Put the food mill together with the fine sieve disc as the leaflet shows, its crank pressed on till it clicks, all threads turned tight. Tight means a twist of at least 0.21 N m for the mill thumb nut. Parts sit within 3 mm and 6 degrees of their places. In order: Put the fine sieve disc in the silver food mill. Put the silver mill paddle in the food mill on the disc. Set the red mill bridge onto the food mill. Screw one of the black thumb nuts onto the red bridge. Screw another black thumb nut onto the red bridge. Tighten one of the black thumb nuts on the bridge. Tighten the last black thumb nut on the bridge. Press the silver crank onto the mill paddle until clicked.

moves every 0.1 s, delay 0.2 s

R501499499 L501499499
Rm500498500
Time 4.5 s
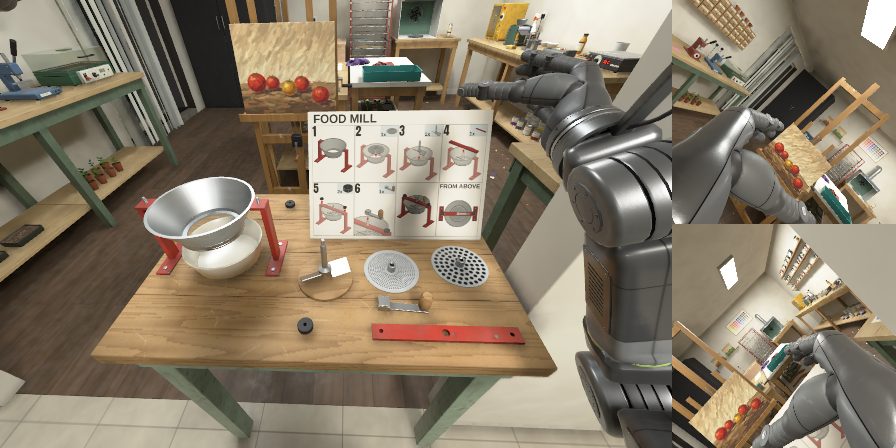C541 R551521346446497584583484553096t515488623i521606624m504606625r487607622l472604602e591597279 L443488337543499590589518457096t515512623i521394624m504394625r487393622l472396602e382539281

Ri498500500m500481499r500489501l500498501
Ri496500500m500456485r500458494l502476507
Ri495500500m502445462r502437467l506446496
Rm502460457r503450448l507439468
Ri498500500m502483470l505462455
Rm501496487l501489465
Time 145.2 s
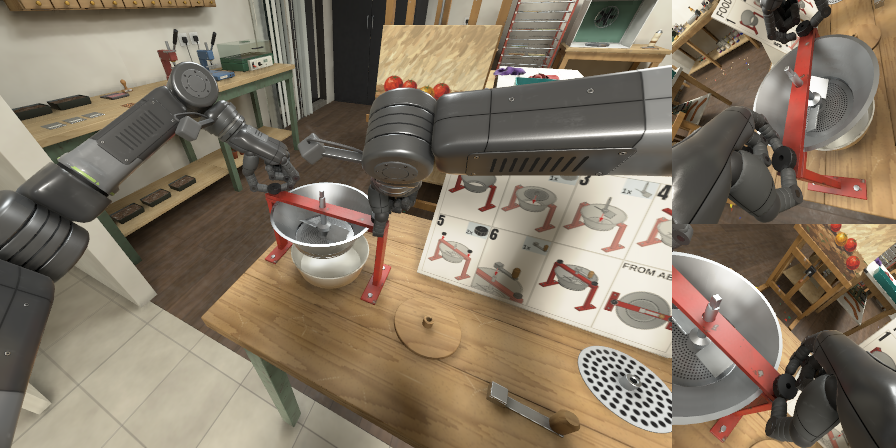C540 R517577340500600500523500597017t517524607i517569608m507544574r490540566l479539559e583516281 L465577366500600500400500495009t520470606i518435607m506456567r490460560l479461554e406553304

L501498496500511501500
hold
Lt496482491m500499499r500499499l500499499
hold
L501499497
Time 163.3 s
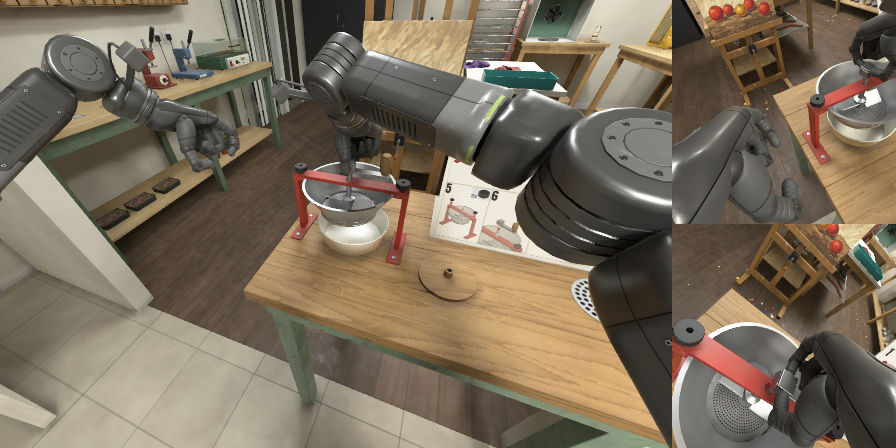C540 R505569372502600498533501594008t518532605i518565606m507545563r490543556l478542550e553532295 L443561365538591482458500409025t517481606i517426607m506457574r490460566l478460559e386550288

R502515500
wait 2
R501500500
R501499499
R501500499499496500500
R502501498500493501500t502522487i505475485
R502501498500494501500t501508496i502490496
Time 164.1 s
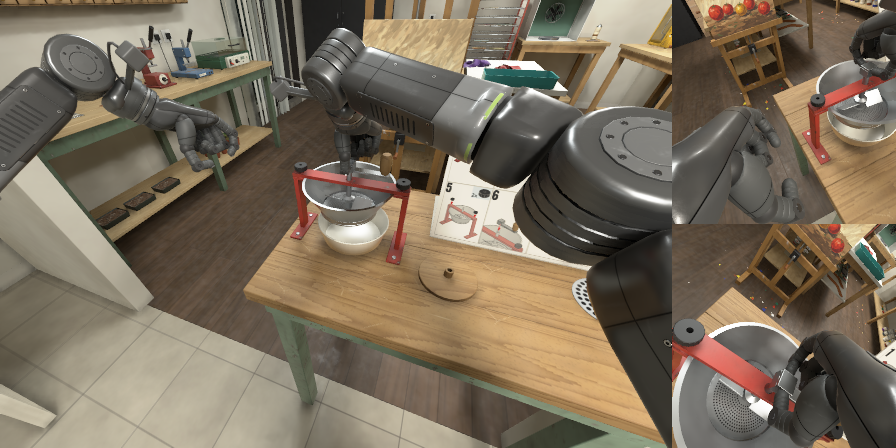C541 R505569371502600496533502594008t518532606i518565607m507545563r490543556l478542550e552531294 L443561365538591482458500409025t517481606i517426607m506457574r490460566l478460559e386550287

Rt499499500i500501500
Rt499499500
Rt499498500i499503500
Rt500497500i500503500
Rt499493500i499505500m500499502r500499501l500499501
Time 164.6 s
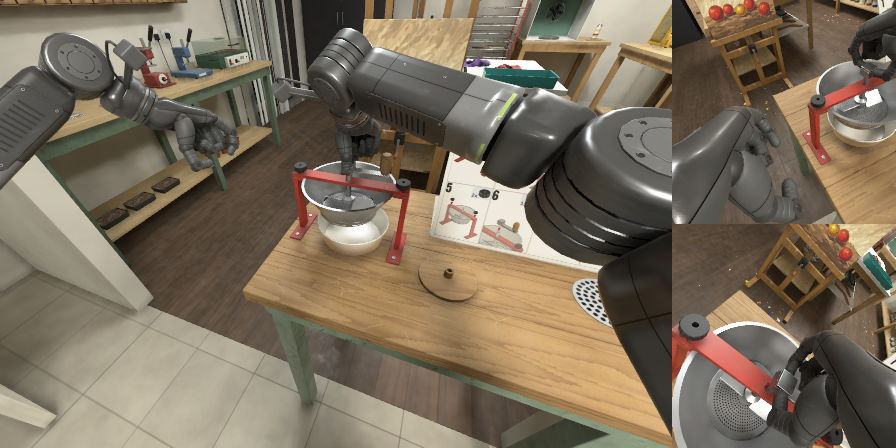C541 R505569371502600497526503596009t519531606i518566607m507545563r490543556l478542550e555532294 L443560365538591482458500409025t517481606i517426607m506457574r490460566l478460559e385550287

Rt499494501i500503500m500499506r500500503l501497503
Rm500498507r500499505l500499504
Rm500499507r500497505l501498504
Rm499500505r500498505l501499505
Rm499501504r500499505
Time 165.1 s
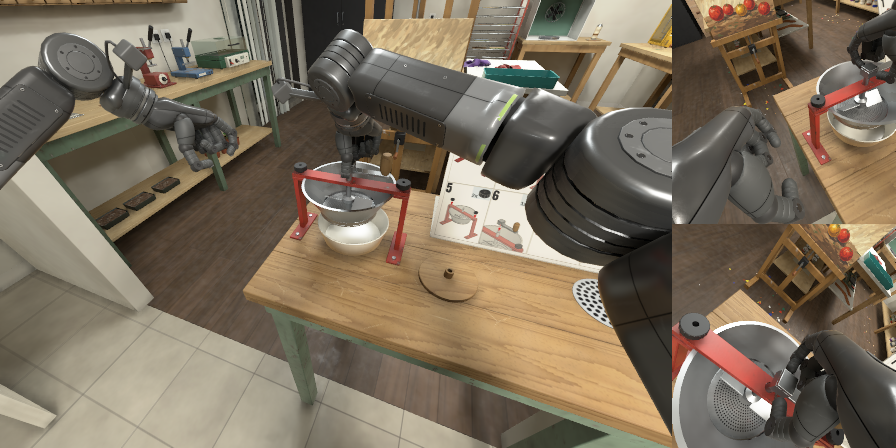C541 R505569371502600497527503596018t517524606i517570607m507543568r490542559l478540553e555532294 L443560365538591482458500409025t517481606i517426607m506457574r490460566l478460559e385550287

Rl500501503
Rl500500502
hold
hold
R501488499t499495500i499506501
R502478497t499493500i499506500
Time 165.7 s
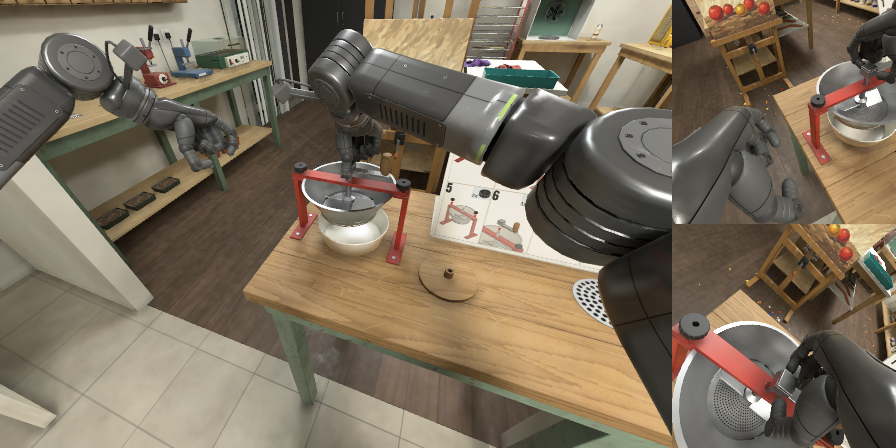C541 R505569371502600497527503596019t517523607i517570607m506544574r490540566l479539559e555532294 L443560365538591482458500409025t517481606i517426607m506457574r490460566l478460559e385550287

R504471491502500504500i499505500
R507471482503500508500
R514473470504501512500e548488490
R517475459505500515500e559489486
R519479452505500516500
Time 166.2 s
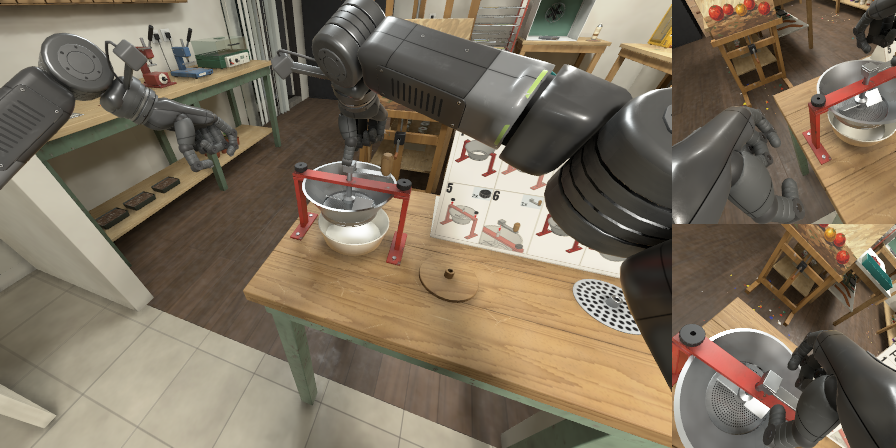C541 R506560368497600499526502596028t516517607i516576607m506544574r490540566l479539559e560528292 L443561365538591482458500409025t517481606i517426607m506457574r490460566l478460559e385550287

R519481450505500516500
R517485453505500515500
R515488459504500514500
R512491466503500511500e534505482
R510494474502500509500
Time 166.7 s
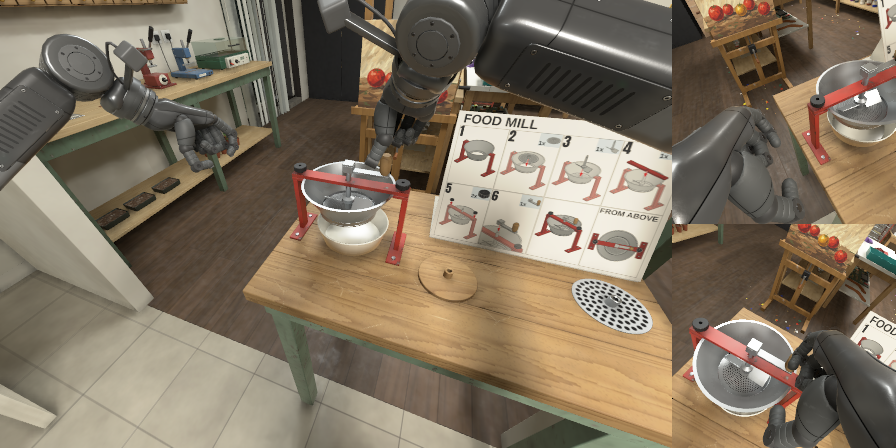C541 R514549347471595508527500596029t516517607i516577607m506544574r490540566l479539559e589526284 L442561365538591482458500409025t517481606i517426607m506457574r490460566l478460559e385550287

R506496485
hold
hold
hold
hold
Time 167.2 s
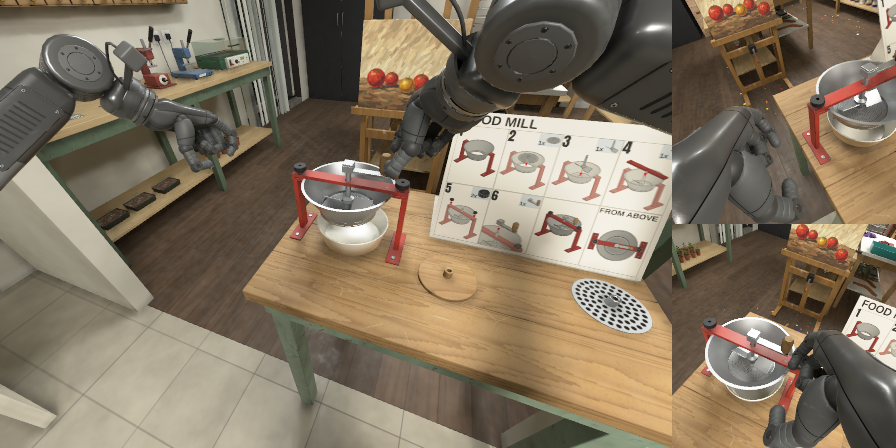C541 R517546336460591512527499596029t516517607i516577607m506544574r490540566l479539559e600527278 L442561365538591482458500409025t517481606i517426607m506457574r490460566l478460559e385550287

hold
hold
hold
hold
hold
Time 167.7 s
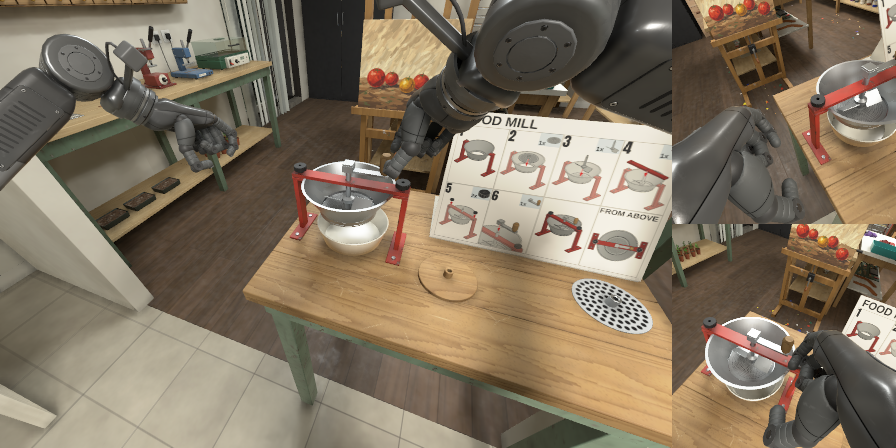C541 R517546336460591511527500596029t516517607i516577607m506544574r490540566l479539559e600527278 L442561365538591482458500409025t517481606i517426607m506457574r490460566l478460559e385550287

hold
hold
hold
hold
hold
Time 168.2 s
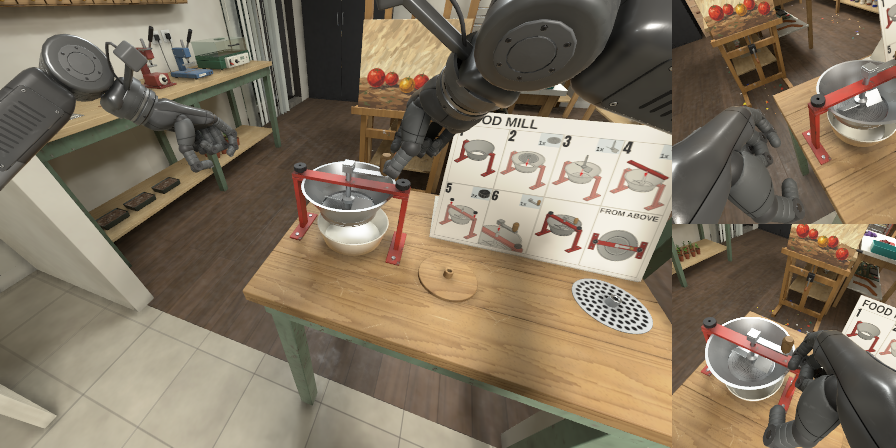C541 R517547336460591511527500596029t516517607i516577607m506544574r490540566l479539559e600527278 L442561365538591482458500409025t517481606i517426607m506457574r490460566l478460559e385550287

done
